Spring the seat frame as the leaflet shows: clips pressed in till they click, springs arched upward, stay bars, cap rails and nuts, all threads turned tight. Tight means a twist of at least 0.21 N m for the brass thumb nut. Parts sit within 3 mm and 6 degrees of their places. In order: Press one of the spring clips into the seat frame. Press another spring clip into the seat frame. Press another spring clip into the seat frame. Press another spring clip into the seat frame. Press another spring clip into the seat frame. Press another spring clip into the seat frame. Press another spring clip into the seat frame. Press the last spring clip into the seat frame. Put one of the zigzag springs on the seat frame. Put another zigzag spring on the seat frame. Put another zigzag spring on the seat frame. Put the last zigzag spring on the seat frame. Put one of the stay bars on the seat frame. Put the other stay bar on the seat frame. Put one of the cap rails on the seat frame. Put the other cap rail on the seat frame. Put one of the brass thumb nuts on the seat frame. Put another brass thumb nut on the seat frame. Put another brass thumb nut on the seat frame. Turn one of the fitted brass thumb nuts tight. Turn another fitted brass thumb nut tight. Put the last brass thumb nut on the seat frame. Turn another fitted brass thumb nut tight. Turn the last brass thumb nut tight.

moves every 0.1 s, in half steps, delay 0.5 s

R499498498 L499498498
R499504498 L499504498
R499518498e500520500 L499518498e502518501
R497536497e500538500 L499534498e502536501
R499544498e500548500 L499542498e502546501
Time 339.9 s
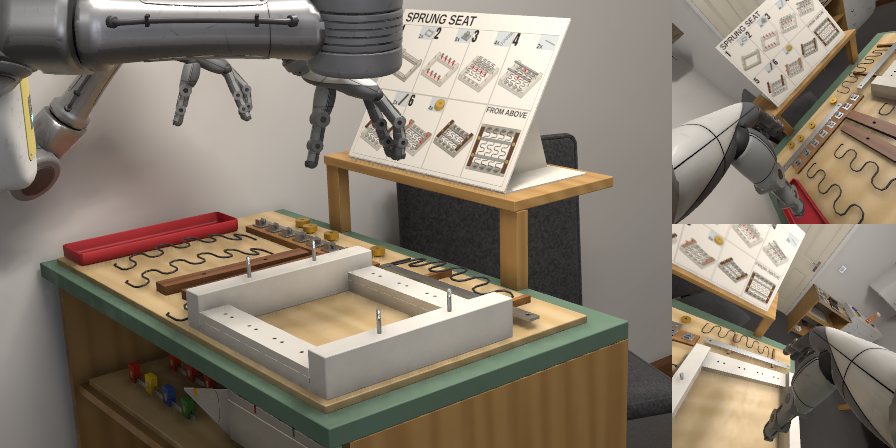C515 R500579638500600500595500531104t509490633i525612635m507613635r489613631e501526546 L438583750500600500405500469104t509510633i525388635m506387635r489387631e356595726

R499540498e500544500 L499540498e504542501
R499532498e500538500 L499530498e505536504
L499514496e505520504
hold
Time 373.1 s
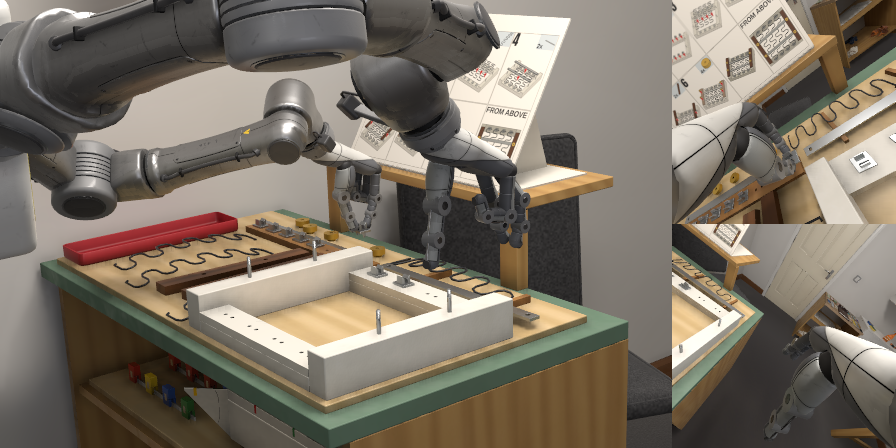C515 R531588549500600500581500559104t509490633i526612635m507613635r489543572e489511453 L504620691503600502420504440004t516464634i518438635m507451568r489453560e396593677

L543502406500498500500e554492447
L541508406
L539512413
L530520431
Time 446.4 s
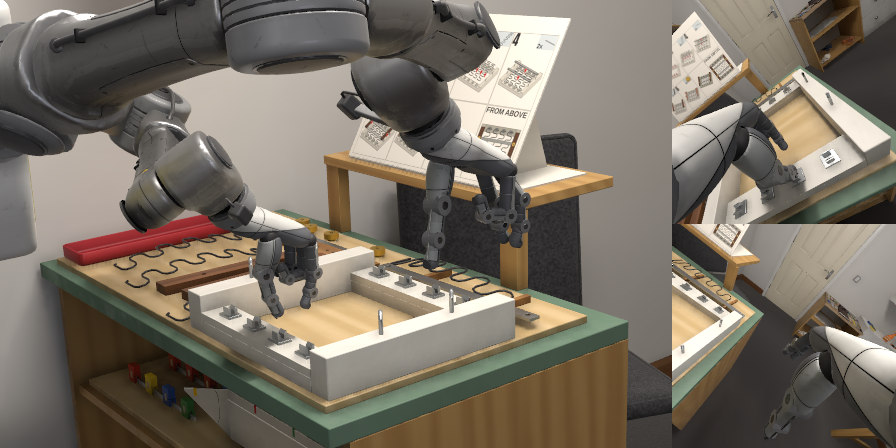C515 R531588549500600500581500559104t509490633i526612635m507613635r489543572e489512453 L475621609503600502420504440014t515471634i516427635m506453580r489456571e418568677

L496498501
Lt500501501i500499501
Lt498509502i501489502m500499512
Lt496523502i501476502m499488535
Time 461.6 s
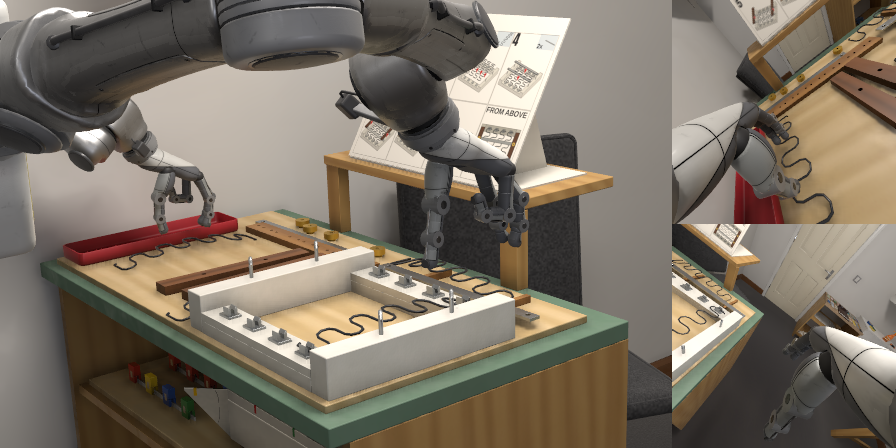C515 R531588549500600500581500559104t509490633i526612635m507613635r489543572e489512453 L422630742500600499419500442064t512489634i526409636m507409635r489456571e328533707

L501512498
L501526498
L501534498
L501532498
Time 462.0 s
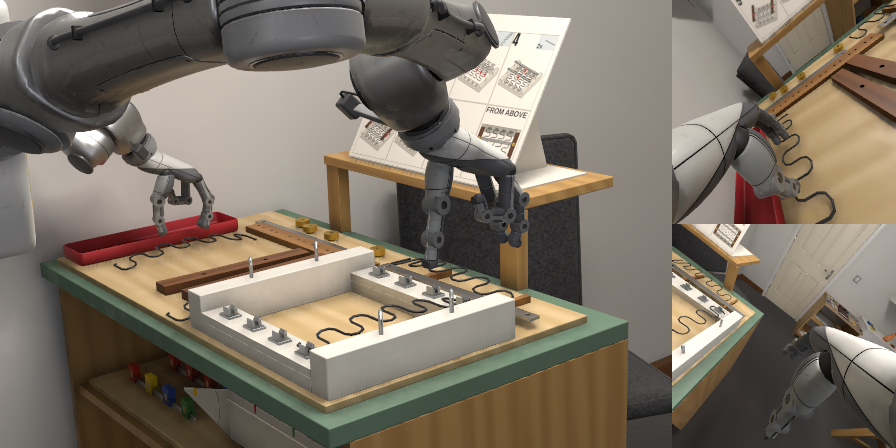C515 R531588549500600500581500559104t509490633i526612635m507613635r489543572e489511453 L422630742500600500419500442064t512489634i526409636m507409635r489456571e328533707

L499520498
hold
hold
Lt500498500i500501500m500502500
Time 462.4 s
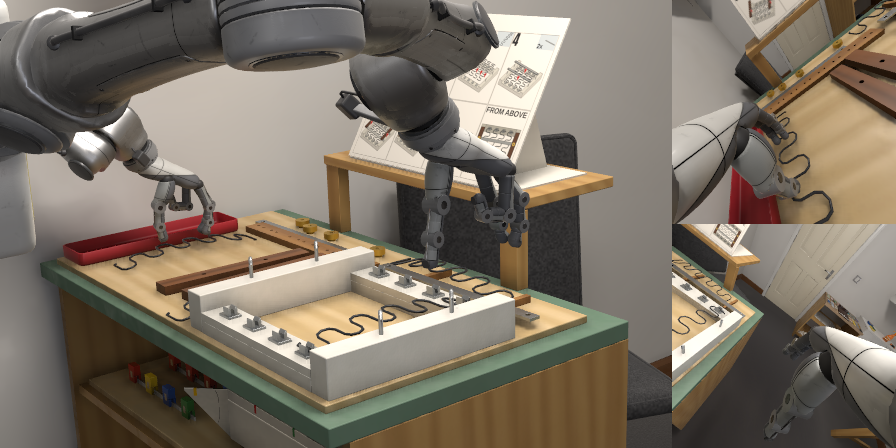C515 R531588549500600500581500559104t509490633i526612635m507613635r489543572e489512453 L422635742500600500419500442064t512489634i526409636m507409635r489456571e329537707

Lt501495500i500504500m500505500
hold
Lt501495500i500505500m500505500
Lt500501500i500505500m500501500
Li500505500
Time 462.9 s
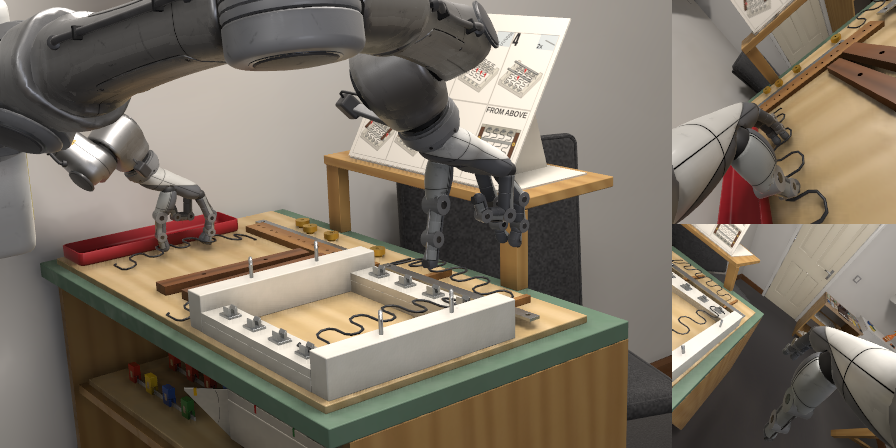C515 R531588549500600500581500559104t509490633i526612635m507613635r489543572e489511453 L422638742500600500419500442064t512489634i526409636m507409635r489456571e330539707

Lt500496500i500501500m500502500
Lt501490499i500501499m500504499r500500498
L498494499t501488499i500502499m500505499r500500497
L498480499t501489499i499504500m500505499r500500497
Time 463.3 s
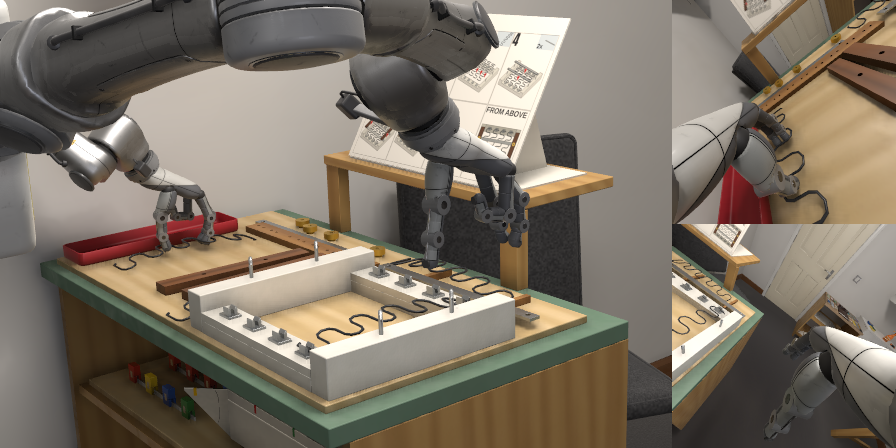C515 R531588549500600500581500559104t509490633i526612635m507613635r489543572e489512453 L422638742500600500419500442056t513486634i526413636m507414636r489456571e330539707

L501462496t501490499i499505500m500506499r500500497
L509450484t500490499r500500497
L519448468t500490499r500500497e508468500
L537456442e515478504
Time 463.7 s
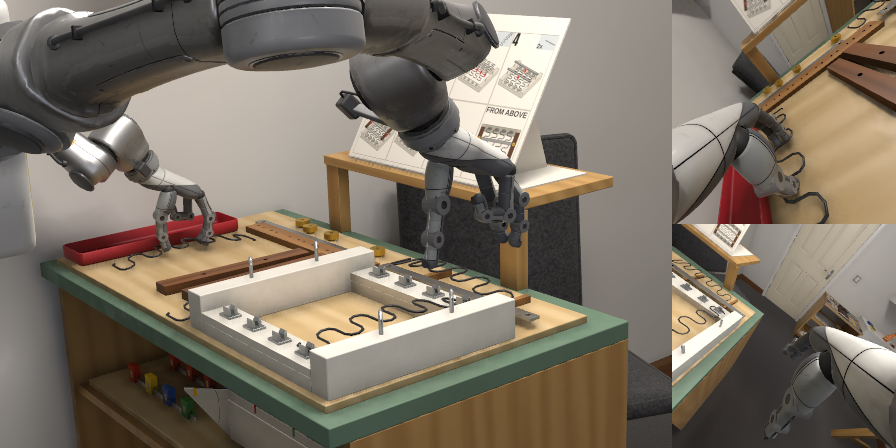C515 R531588549500600500581500559104t509490633i526612635m507613635r489543572e489512453 L422638742500600500419500442054t513485634i526414635m507414635r489456570e329539707

L551466421t500490499r500499497e527496506
L558474410e535510508
L559480409e541514509
L558480410t500490499m499506499r500499498e549514510
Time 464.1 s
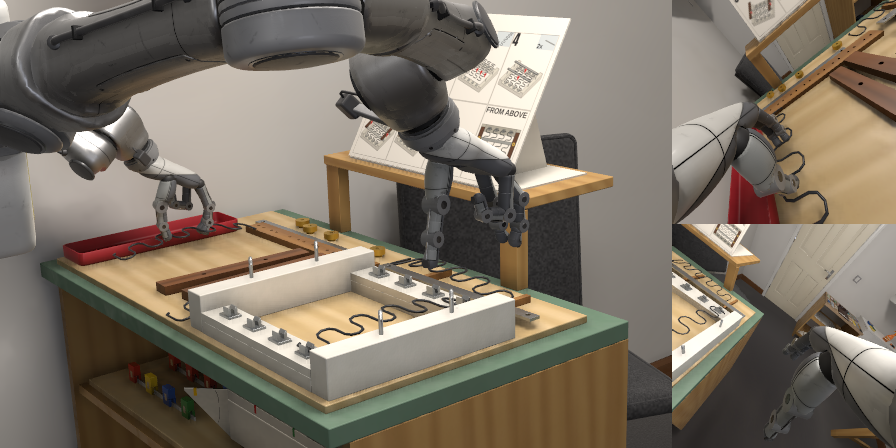C515 R531588549500600500581500559104t509490633i526612635m507613635r489543572e489512453 L423630740500600500419500442054t513484634i525415636m507415635r489456566e329533707

L557484408t500490499e556522509
L557484408t500490499r500499498e564524508
L557486408t500490499r500499499e573524506
L559484409t500490499e580518504
